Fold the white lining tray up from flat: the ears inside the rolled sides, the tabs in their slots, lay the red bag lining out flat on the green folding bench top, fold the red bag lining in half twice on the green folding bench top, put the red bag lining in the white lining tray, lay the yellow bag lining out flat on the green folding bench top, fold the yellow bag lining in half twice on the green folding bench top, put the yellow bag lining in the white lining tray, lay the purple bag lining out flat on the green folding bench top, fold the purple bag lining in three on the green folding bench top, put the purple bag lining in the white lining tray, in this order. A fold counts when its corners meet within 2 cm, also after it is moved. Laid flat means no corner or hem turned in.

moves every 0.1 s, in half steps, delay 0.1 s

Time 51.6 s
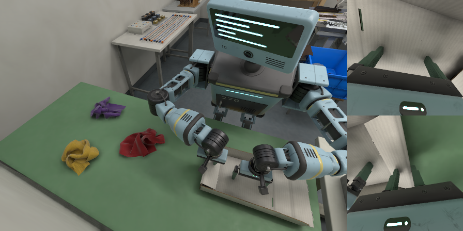C547 R534669335506598517406500535033e479618382 L573681317499600500406499534110e651628314

hold
R499506499
hold
hold
R497508500503500500497
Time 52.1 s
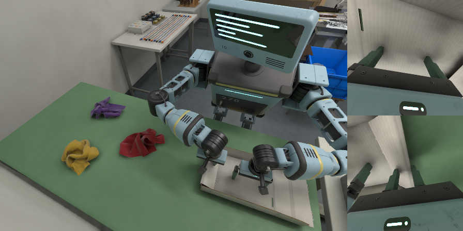C547 R534670335506598517406500535033e479619382 L573681317499600500406499534110e651628314

R497512500506500497492
R496518501510500496500e504504496
R496522504513500496494
R494524505517500495500
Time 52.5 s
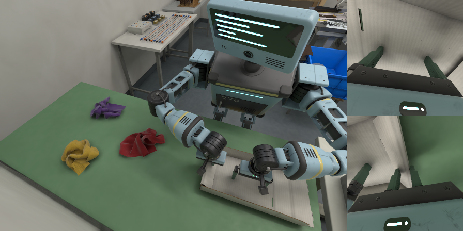C547 R533672335508597521406500535022e479620382 L573681317499600500406499534110e651628314

R497526506520500492494
R496524507523500492500
R495528510526500492490
R495532513524500494490
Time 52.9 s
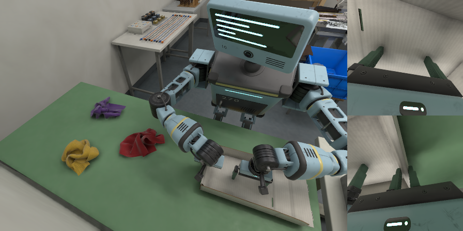C547 R533673336514593533406501535019e481623380 L573681317499600500406499534110e650628314

R494536514521500496491
R492540515518498499500
R492542515517498500500
R494544517
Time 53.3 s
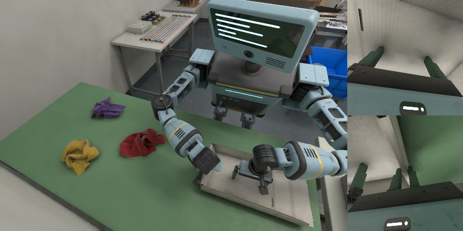C547 R533673336519589542407503535018e483625379 L573681317499600500406499534110e650628314

hold
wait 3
R492546515507500507500
R492548515503500509500
R492550515500500508500
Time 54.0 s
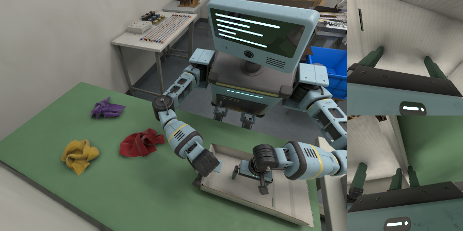C547 R533673336519589542406503535018e483625379 L573681317499600500406499534110e650628314

R494550514500500508500
hold
hold
hold
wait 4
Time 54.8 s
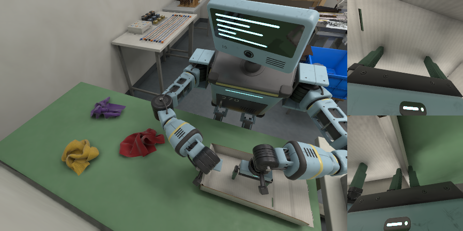C547 R533673336518590540406503535018e482625379 L573681317499600500406499534110e650628314

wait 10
R494550514510500505507
R495550515514500503500
R495552518523500501500
R494544517526498498507e520516486
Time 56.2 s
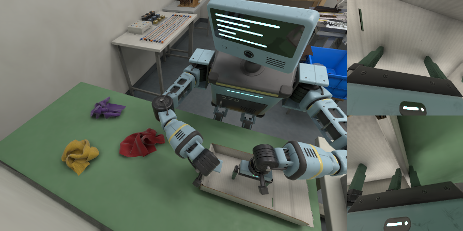C547 R533675336520587545407503535022e484626378 L573681317499600500406499534110e650628314

R495542518527498497500e520508489
R494536517527500497507e522504488
R492534518528500498500e524508485
R494532517526498498500e526508484
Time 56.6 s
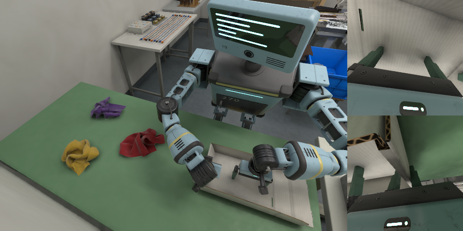C547 R534677337525578557407503536024e488626376 L573681317499600500406499534110e650628314

R494530517523498498500e522512488
R492530518524496496500e524520485
R492530518524496496500e520526492
Re520530489
